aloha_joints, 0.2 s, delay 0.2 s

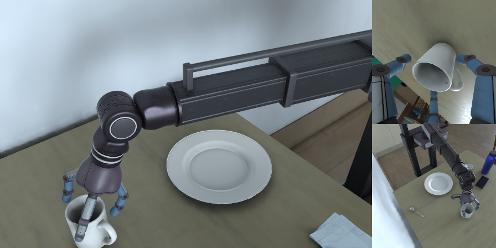R joints 17 177 196 0 -67 -127, 918 -265 80, 37 -11 -92, -30 92 -23, 101, tips 0 -59 147, 50 29 146, -50 29 146. Torso joints 587. Camera 1044 254 702, -47 -63 -62, -80 60 -1
[0.297, 0.177, 0.196, 0.001, -1.176, -2.221, 0.71, 0.000, -0.059, 0.147, 0.050, 0.029, 0.146, -0.050, 0.029, 0.146, 0.587]

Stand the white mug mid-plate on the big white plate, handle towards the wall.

[0.297, 0.182, 0.201, 0.002, -1.219, -2.222, 0.70, 0.000, -0.056, 0.146, 0.049, 0.028, 0.146, -0.049, 0.028, 0.146, 0.587]
